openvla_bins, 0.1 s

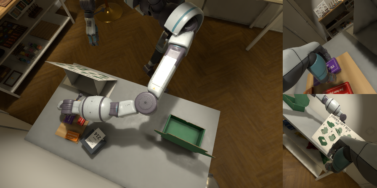R -352 -415 1123, 4 46 89, -12 88 -45, 28, tips 22 34 153, 30 82 155, 6 82 155. L -510 119 1043, 1 42 91, 95 28 -14, 52, tips 21 -17 153, 30 -89 154, 6 -89 155. Base. Camera 1893, -5 -38 -93

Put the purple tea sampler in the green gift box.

128 128 128 128 128 128 60 128 128 128 128 128 128 128 128 128 133 123 112 128 128 128 80 128 128 128 128 128 128 128 128 128 128 128 128
